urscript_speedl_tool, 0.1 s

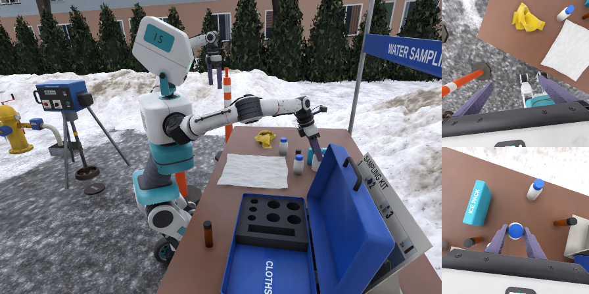R 412 540 1044, 38 93 -1, -3 0 -100, 45. L -48 296 1528, 0 100 0, 39 0 -92, 128. Base. Camera 667, -2 42 91, 100 5 0

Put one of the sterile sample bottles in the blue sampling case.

speedl(in_tool([-0.040, 0.123, -0.098, -0.02, 0.01, 0.09]), a=5) # right
rq_move(174) # right
speedl(in_tool([0.000, 0.000, 0.000, 0.00, 0.00, 0.00]), a=5) # left
rq_move(0) # left
set_base([0.000, 0.000, 0.00])
